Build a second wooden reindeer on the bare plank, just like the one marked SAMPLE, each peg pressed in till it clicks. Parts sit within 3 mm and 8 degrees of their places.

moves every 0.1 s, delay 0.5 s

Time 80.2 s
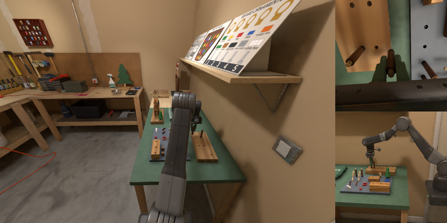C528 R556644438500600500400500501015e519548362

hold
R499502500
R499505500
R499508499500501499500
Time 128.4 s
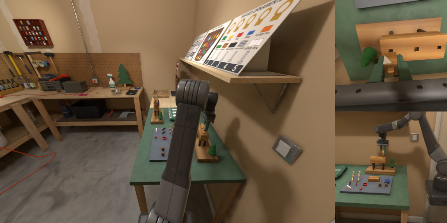C528 R568620412500600500502500600021e520529339

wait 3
R499502499500501501500
R499505499
R499508498
R499509498
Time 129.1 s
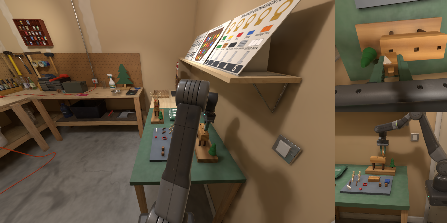C528 R568620412500600500502500600021e520529339

R499508499501500500500
R499507499
R499506498
R499506499
R499506499
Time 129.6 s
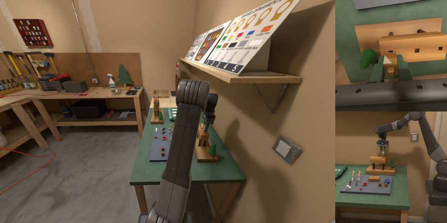C528 R568622412499600500502500600021e521530340

R499506499
R499507499
R499509499
hold
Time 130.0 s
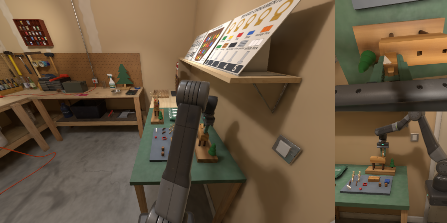C528 R568626412498600501503499600021e521530341

hold
R499504499
R499500499500500501510
R499499499500500501509
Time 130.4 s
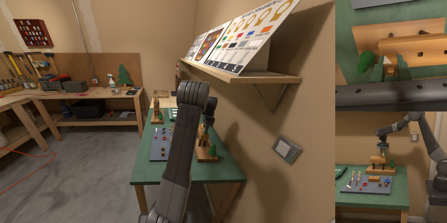C527 R568627412499600501502499600021e521531342

hold
hold
hold
hold
hold
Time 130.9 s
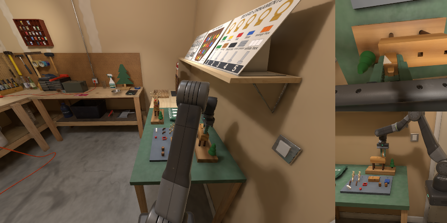C527 R568626412499600500502500600021e521531341

hold
R499492499
R499484499
R499471499
R496460500
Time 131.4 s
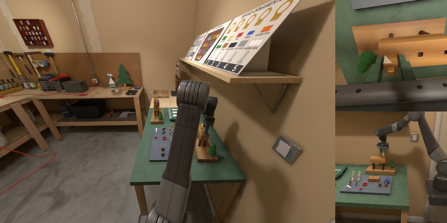C528 R568627412498600501502500600030e521531341

R487456503500499500500
R476460507500498500500
R463477512500498500500
R453496515500497500522
R450512516500497500500
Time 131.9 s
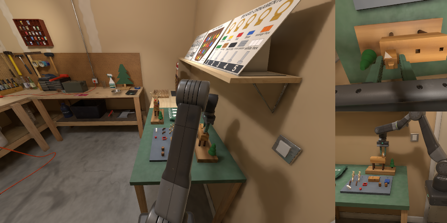C528 R568620412498600501503499600030e520529339

R452519515500497499500
R454523514500497500500
R454525514500497500500
R455525514500497500500
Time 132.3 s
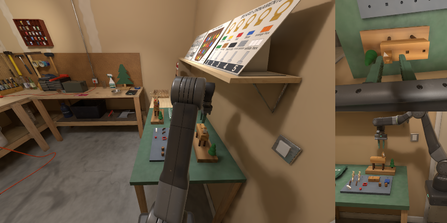C527 R558604416498600501500499600030e515526336

R455525514500497500500
R455526514
R456528514501498500500
R458531513501497500500
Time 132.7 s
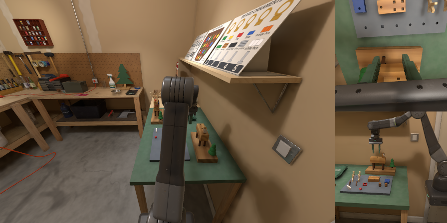C528 R537612423499600500496500600052e507527339

R461533512500497500500
R465537511500497500500
R470541509500497500500
R478542506501497500500
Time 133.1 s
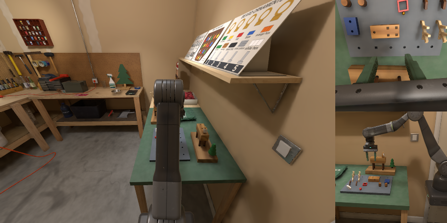C528 R518623430500600500492500600052e499530346

R485540504
R493530502500499501500
R498518500
R500507499
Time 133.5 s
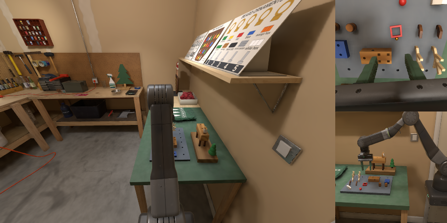C528 R501639436500600500487500599052e492537354

hold
hold
hold
hold
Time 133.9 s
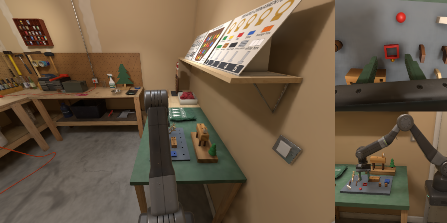C528 R494656438500600500484500599052e487545362

hold
R502499500
hold
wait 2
R500502499
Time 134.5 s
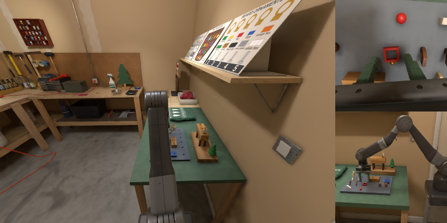C528 R493658438500600500484500599052e487546363

R500507499
R500512499501499500500
R500515499
R500513499
R500509499
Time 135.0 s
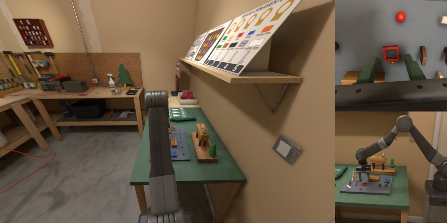C528 R494658438500600500484500599052e488546363

R500504499
hold
hold
R500499499500500500460
